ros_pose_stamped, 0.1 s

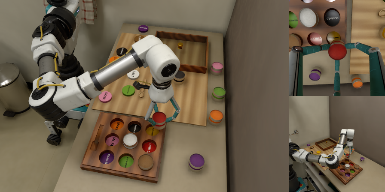R 604 -434 104, 0 1 -100, 54 84 1, 46, tips 0 -28 198, 27 17 199, -25 16 199. Base. Camera 650 -950 870, -12 62 -78, 98 19 -1
pose: {position: {x: 0.6043, y: -0.4345, z: 0.1037}, orientation: {x: -0.281, y: -0.960, z: -0.005, w: 0.001}}
gripper: {position: 0.0464}
thumb: {thumb_x: 0.0000, thumb_y: -0.0281, thumb_z: 0.1975}
index: {index_x: 0.0267, index_y: 0.0168, index_z: 0.1987}
middle: {middle_x: -0.0247, middle_y: 0.0156, middle_z: 0.1987}
base: {forward: 0.0000, left: 0.0000, turn_left: 0.000}

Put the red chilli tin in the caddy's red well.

pose: {position: {x: 0.5900, y: -0.4889, z: 0.1010}, orientation: {x: -0.318, y: -0.948, z: -0.002, w: -0.001}}
gripper: {position: 0.0314}
thumb: {thumb_x: 0.0000, thumb_y: 0.0031, thumb_z: 0.1874}
index: {index_x: -0.0154, index_y: -0.0110, index_z: 0.1796}
middle: {middle_x: 0.0162, middle_y: -0.0094, middle_z: 0.1798}
base: {forward: 0.0000, left: 0.0001, turn_left: 0.000}
